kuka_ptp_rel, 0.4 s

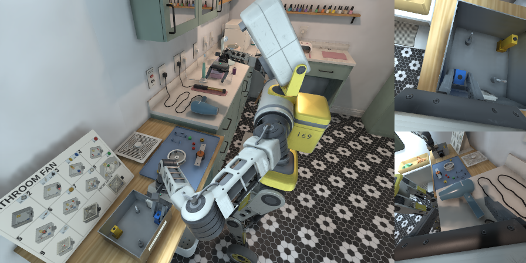R joints 72 72 -69 50 -42 100 -98, 442 -464 241, 14 81 -57, 98 -17 0, 110. L joints 71 69 -99 110 -129 88 135, 376 427 50, 4 50 -87, 100 -8 0, 30. Torso joints 458. Base. Camera 101 685 773, 29 -71 -64, -93 -38 0

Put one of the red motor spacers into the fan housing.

R: PTP_REL {A1 -0.02, A2 0.01, A3 0.00, A4 -0.03, A5 0.02, A6 0.02, A7 -0.05}
L: PTP_REL {A1 0.64, A2 0.54, A3 0.46, A4 0.77, A5 0.49, A6 0.87, A7 -0.43}
